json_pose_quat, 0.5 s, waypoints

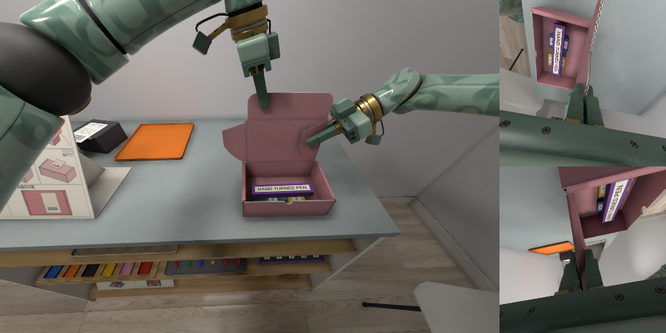R 589 -133 149, -9 82 -57, -99 -11 0, 8. L 582 -5 249, 2 -25 -97, 100 8 0, 2. Base. Head 3 44. Camera 215 5 407, 71 4 -70, 6 -100 0
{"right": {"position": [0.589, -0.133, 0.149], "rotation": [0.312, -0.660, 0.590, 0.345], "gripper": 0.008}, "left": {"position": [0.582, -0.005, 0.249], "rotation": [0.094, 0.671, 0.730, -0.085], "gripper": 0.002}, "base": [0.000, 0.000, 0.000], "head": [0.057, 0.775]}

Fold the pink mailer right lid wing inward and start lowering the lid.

{"right": {"position": [0.591, -0.134, 0.148], "rotation": [0.314, -0.658, 0.591, 0.344], "gripper": 0.000}, "left": {"position": [0.582, -0.004, 0.250], "gripper": 0.030}}
